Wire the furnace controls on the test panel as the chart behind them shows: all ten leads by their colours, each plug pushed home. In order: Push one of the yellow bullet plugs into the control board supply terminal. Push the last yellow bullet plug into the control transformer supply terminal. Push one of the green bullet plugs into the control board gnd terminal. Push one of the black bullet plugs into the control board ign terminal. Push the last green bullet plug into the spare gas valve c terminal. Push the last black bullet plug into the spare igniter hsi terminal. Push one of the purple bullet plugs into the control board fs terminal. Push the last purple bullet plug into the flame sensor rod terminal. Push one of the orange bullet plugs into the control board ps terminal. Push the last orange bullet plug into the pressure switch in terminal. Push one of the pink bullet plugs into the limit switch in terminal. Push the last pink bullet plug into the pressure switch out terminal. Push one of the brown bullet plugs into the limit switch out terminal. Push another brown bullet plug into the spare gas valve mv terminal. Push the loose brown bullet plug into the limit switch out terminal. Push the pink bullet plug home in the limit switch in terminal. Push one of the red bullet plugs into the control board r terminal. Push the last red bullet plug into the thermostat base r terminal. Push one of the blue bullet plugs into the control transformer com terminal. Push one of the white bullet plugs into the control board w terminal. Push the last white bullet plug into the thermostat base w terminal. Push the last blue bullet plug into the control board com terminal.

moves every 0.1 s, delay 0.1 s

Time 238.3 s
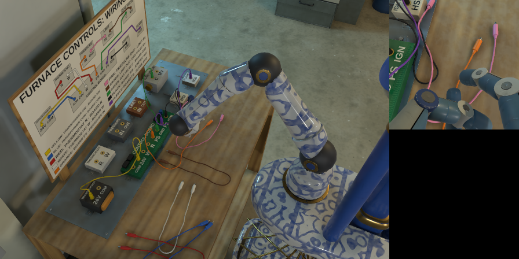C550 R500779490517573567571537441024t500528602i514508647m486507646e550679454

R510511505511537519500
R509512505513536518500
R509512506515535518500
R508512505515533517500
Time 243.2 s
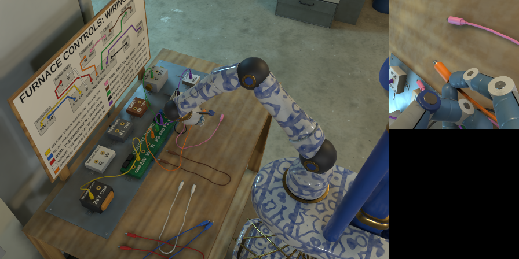C550 R507786506536574557452567443014t500528601i508498642m493498642e545687459

Rm514500493
Rt500500501
hold
hold
R491489499497494498500
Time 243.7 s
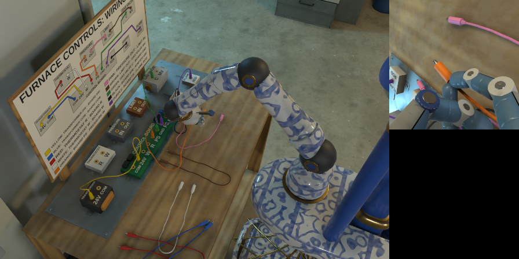C550 R507786506536574557452567443013t500528602i508499642m493498642e545687459

R483479497494487494500
R480478496491478490500
R480482496489470487500
R480484496488465485500e510494505
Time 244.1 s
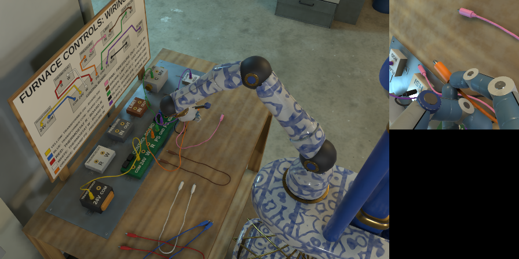C550 R501780505531576557469565431013t500528602i508499642m493498642e546685458

R480486496488462484500
R480488496489460483500
R480490495491459484500
R479491495493459485500
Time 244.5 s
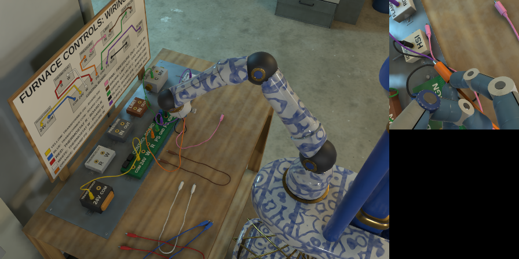C550 R492774503518580557527552419013t500528602i508499642m493498642e550683460

R479492496495459485500
R479493496497458486500
R479494495498458486500
R479495495500458487500
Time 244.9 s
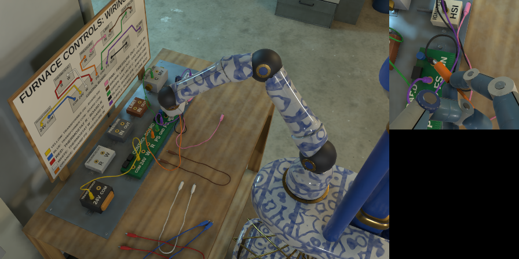C550 R482771501501582557579534449013t500528602i508499642m493498642e553681462

R478497495502458487500
R478497495504458487500
R479498496505458488500
R479499495507458489500
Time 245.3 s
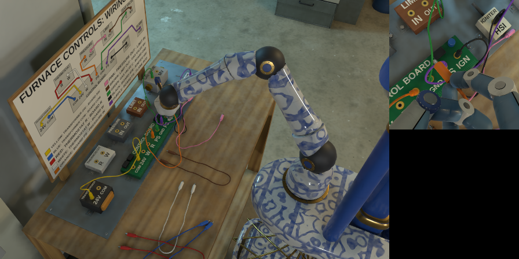C550 R472769499483582554599515507013t500528602i508499642m493498642e555681464

R479499495509459489500e505503511
R478500495511459490500
R478500496513459490500
R478501496515460491500
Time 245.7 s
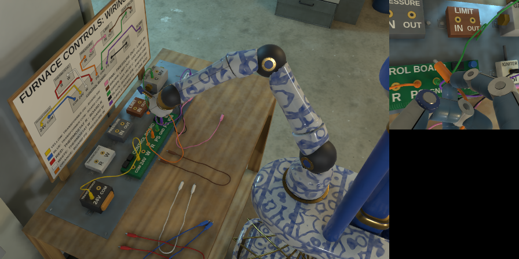C550 R462768497465580549577495564013t500528602i508499642m493498642e557682468

R478501496517460491500
R478501495519461491500
R478502495520461492500
R478503495522462492500
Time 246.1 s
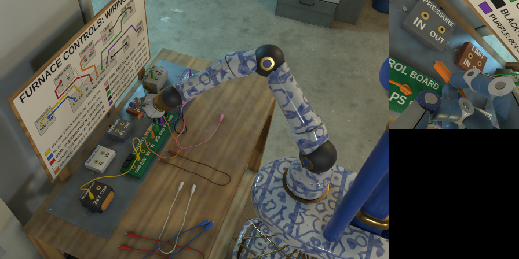C550 R452768495449574543527466590013t500528602i508499642m493498642e556684470

R478503497523463493500
R477504496525464493500
R477504497526465494500e491511504
R477506496526468494500e489512503
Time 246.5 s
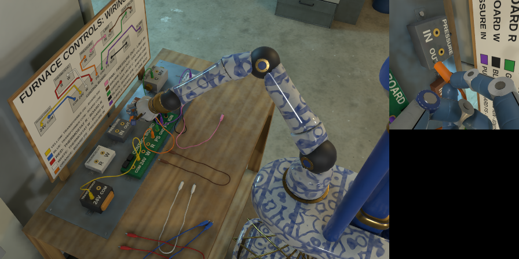C550 R442770492436568536474437573013t500528602i508499642m493498642e553688471

R476508497524472495500
R474512497519479497500
R473516498513486498500
R480517499507493499500
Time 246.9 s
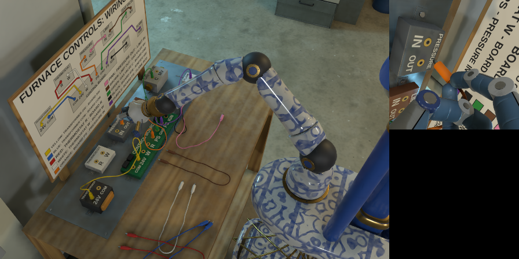C550 R431773491427562530446422531013t500528602i508500642m493498642e547694472

R488514500
R495508502
R498503501500500501500
R500500500
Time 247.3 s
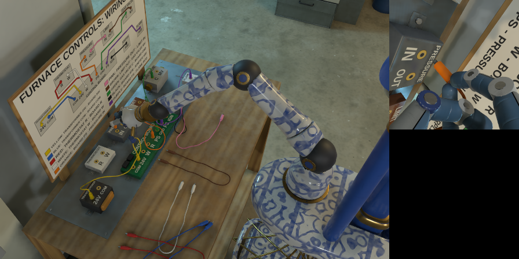C550 R425779491426561529444421523013t500528602i508500642m493498642e542700471

hold
hold
R500503501500500497500
R500506503500500494500
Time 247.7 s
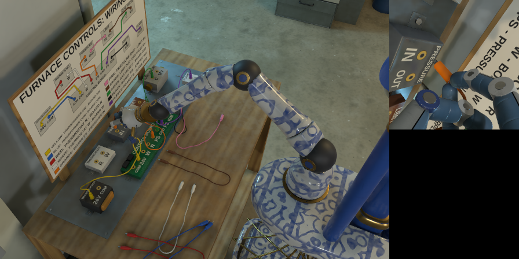C550 R425779491425560529444420522013t500528602i508500642m493498642e542700472

R499506503501500493500
R499506502501500494500
R500504501500500496500
hold
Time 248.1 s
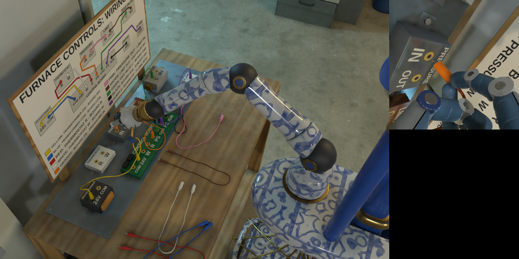C550 R425782492431566529437425522013t500528602i508500642m493498642e539701468

hold
hold
R499500500
hold
R499503501499500500500
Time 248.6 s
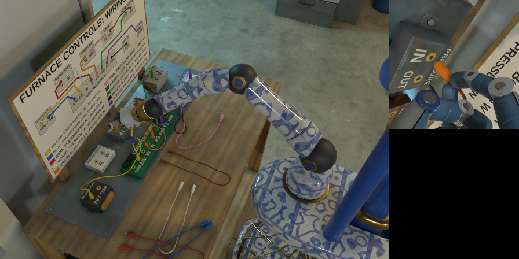C550 R425783492432567529436426522013t500528602i508500642m493498642e539701469

R499505502
R499506502
R500506501
R502506499
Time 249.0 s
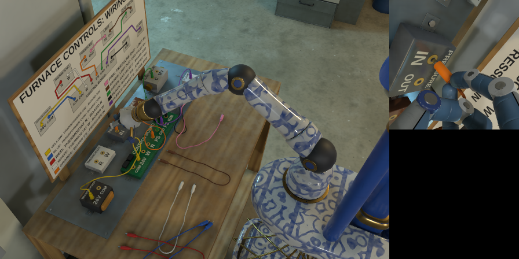C550 R424785493432568528436426523013t500528602i508500642m493498642e538703469

R504509498
R503511499
R502512500
R503512499i487494491m514494491
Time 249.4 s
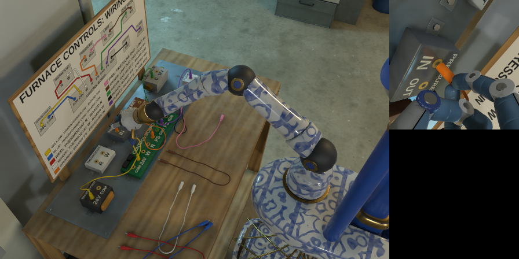C550 R425786492431567529437426522013t500528602i506503643m492502643e538703469

R504512498i487492491
R501509499
R498507501i487493491m514493491
R497503502
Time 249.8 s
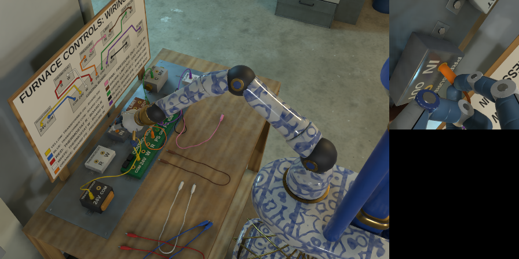C550 R426788492431567529437425522014t500528602i506505643m492504643e537703468

R497500502
R497497502
R498495501
R499495501
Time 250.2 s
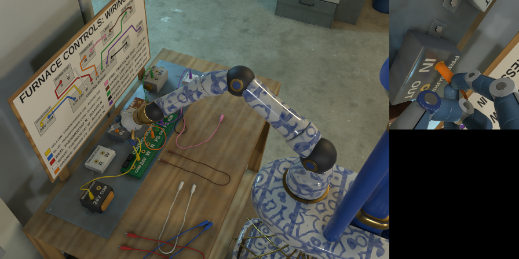C550 R425787492432567528436426523013t500528602i507501642m493500642e537703468

hold
R500497500
Rm513500493
Ri507504502m493504502
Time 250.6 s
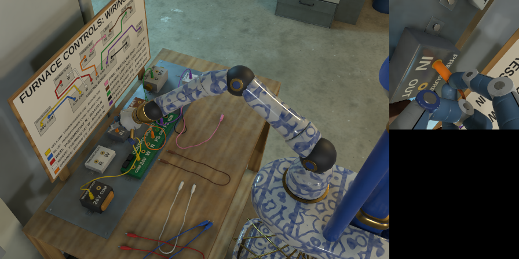C550 R424786492432568528436426523013t500528602i507498641m493498642e537703469

Ri512507502m488507502
Ri511506501m489506501
Rt500500499i511507503m488508503
Ri502504503m497505503
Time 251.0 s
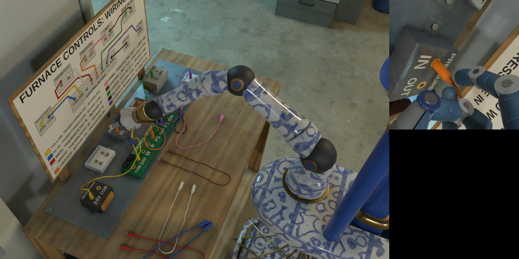C550 R424786492432567528436426523023t500528602i515503643m485502643e538703468

Ri498503503m502504503
Ri495501502m504502502
Rm504501501
Rt500500501
